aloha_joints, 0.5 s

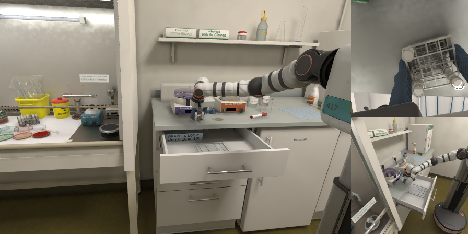R joints 7 65 62 48 -71 53, 329 -661 926, 9 -33 -94, -97 -25 0, 57. Torso joints 836. Camera 590 399 1303, -14 -93 -33, -99 14 3
[0.115, 1.129, 1.077, 0.843, -1.247, 0.930, 0.60, 0.836]

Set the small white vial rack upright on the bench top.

[0.227, 1.133, 1.082, 0.807, -1.368, 0.909, 0.99, 0.836]
